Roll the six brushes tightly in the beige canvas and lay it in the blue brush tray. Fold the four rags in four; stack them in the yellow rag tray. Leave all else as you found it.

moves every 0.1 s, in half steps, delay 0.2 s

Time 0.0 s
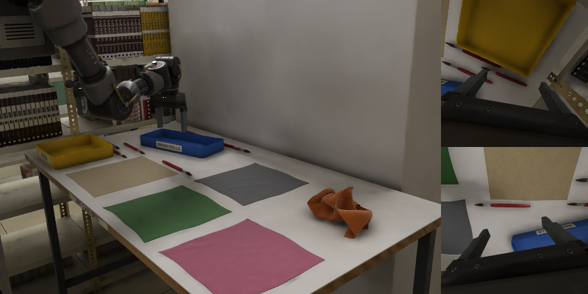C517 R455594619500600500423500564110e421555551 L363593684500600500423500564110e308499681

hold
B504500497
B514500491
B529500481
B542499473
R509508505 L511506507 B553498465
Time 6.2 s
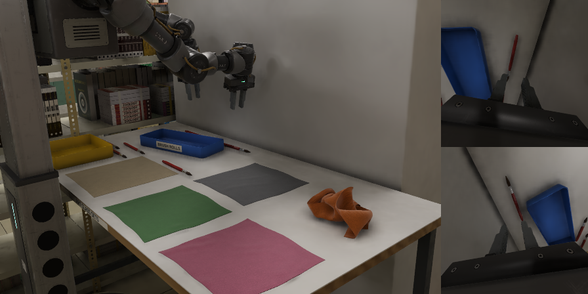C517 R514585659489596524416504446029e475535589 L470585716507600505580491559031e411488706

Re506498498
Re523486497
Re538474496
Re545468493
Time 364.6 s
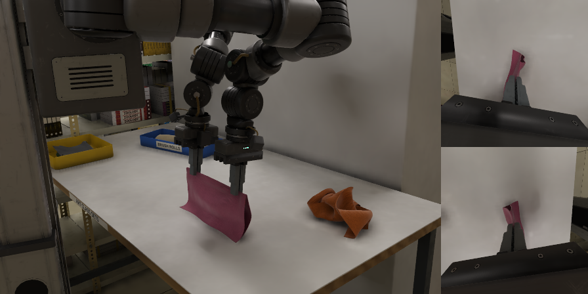C517 R508603488488599492420486441002e544507449 L482603525489599492580514558002e497506585

R539546528490500513500 L538546529490498513500
R538546529490500513500 L538548529491500512500e487520513
R535546526491500512500 L534546527491500512500
R531544524491500512500 L531542524491500512500
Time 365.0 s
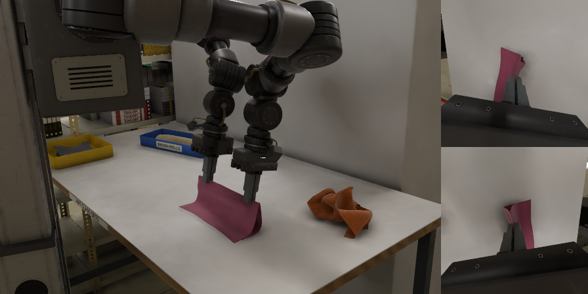C517 R514611493481597486422476442002e541511453 L488611530481597486578524558002e493510590

R529542521491500512500 L529538521490500513500
R526534518490500510500 L525534519491500512500
R522528516492500509500 L522528516492500509500
R517520512495500506500 L517520512495500506500
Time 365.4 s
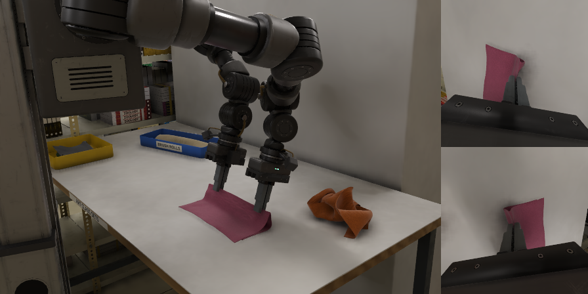C517 R521620498472594480425466444002e534517463 L495619534472594480576534556002e492514590

R513512510498500504513 L512514509496500505513
hold
R504500502500500500523 L503500500500500500524
R504498502 L503496500
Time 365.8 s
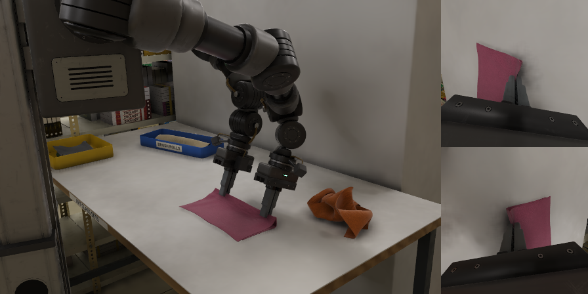C517 R524624501467591476427459446003e525523472 L498624537467591476574541554002e492517588

R506496505499500498504 L506496505502500499513
R513496510502500496500 L513496510502500496500
R519494515505500491500 L522494516507500492500
R525490516512500486500 L526488518511500484500
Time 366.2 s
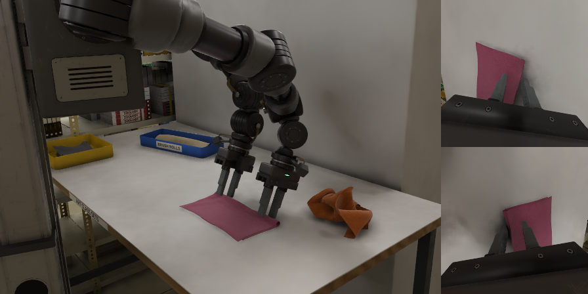C517 R525624501467591476427459446030e523523474 L499624538467591476574541554030e492517588

R525482516515500481500 L525482516515500481500
R523470513517500477500 L518470514517500477500
R514460512519500475500 L515460509517500477500e503458510
R506468508512500483500e535478457 L508470507512500483500
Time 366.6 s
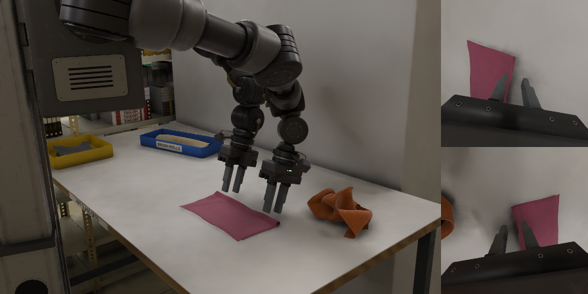C517 R530622504475595482424469443030e528520470 L504622541475595482577531556030e492514589

Re516494478 L502486503
hold
hold
hold
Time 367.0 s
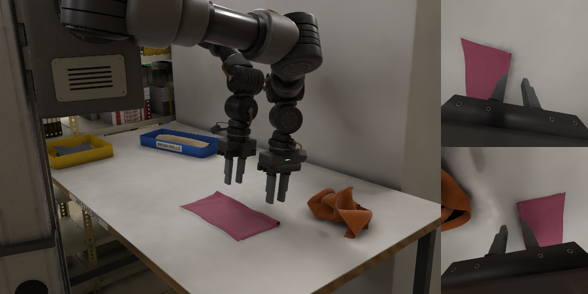C517 R531616506487599490421484441030e535515462 L505616542487599490579516559030e493509591

R504486492503498498500 L499496496500508500500
R511468484505496496503 L497490492500518497503
R521448478507492492500 L499484488501528494500
R523442474508490491504 L497484487499534493505
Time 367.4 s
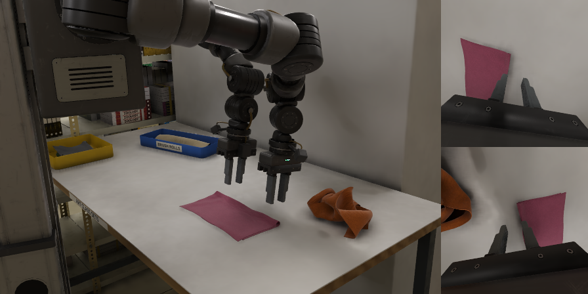C517 R532616506487599490421484441030e536514461 L506616542487599490580517557030e493508591

R529440472508490491500 L499482486499538493500
R534442469508490491500 L496482485499538493500
R540448467505488494500 L498480484499538493500
R546452464505486496500 L495482481499538493504
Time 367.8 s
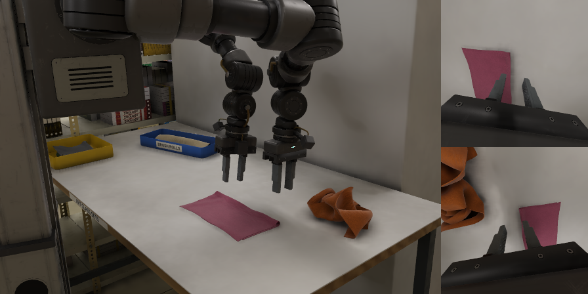C517 R536605501493600495424492436034e543506452 L505613540489599493591513539035e495505589

R550458464503486498500e519456460 L496484478499538493500
R552464462503486498500 L496486478499536493500
R553466461502486496500 L496488478501536494500
R552468462502486496500 L496490478501538494504
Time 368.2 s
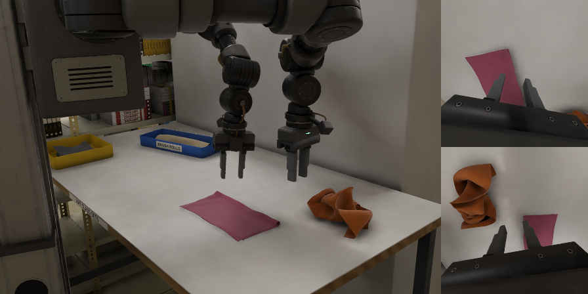C517 R545596494497600498430497429034e547497442 L504610536492600495599508513039e497502586

R544472471503488498500 L494490476500538497500
R531480478502492499500 L494492476500538497500
R517488489 L494492476500538497500
L494494476500538497505
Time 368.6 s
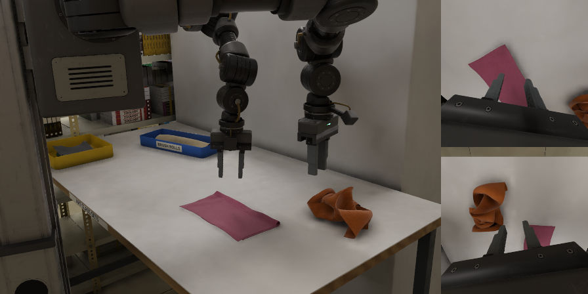C517 R555589487500600500436500423034e550491434 L504608532495600497599505488043e499500582

L493494475500538497500
L494494472500538497500
L492494471500538497500
L494494469500538497504
